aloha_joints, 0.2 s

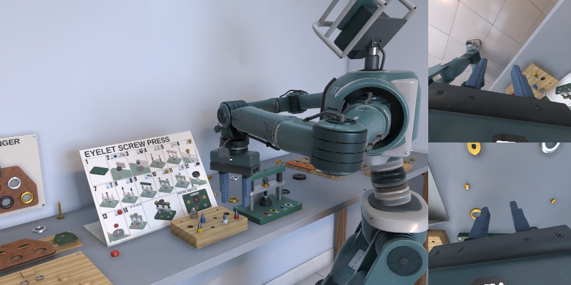R joints 77 47 -83 91 -99 89 -117, 499 -250 113, -1 -1 -100, -33 -94 2, 39. L joints 89 80 -85 125 -87 93 -60, 347 332 196, 0 -1 -100, 96 -27 1, 45. Torso joints 430. Base. Camera 134 1192 540, 28 -93 -22, -96 -29 -3
[1.549, 1.404, -1.477, 2.189, -1.527, 1.624, -1.053, 0.41, 1.341, 0.815, -1.444, 1.588, -1.732, 1.549, -2.036, 0.35, 0.430, 0.000, 0.000, 0.000]

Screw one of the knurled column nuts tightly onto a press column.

[1.549, 1.404, -1.477, 2.188, -1.527, 1.624, -1.054, 0.41, 1.325, 0.751, -1.453, 1.452, -1.747, 1.516, -2.108, 0.35, 0.430, 0.000, 0.000, 0.000]
